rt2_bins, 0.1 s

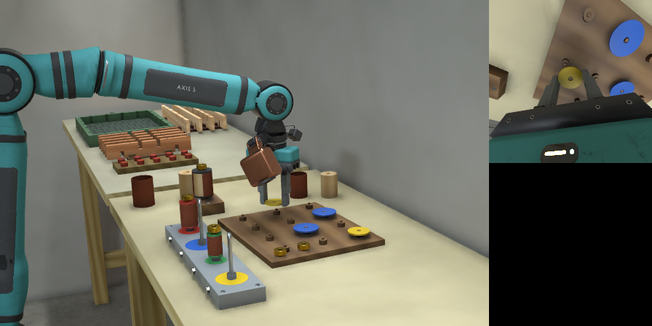R 678 54 55, 0 0 -100, 77 -63 0, 43. Camera 338 -1430 517, 18 95 -24, 98 -19 -5

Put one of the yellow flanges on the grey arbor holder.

0 121 112 134 128 128 134 178
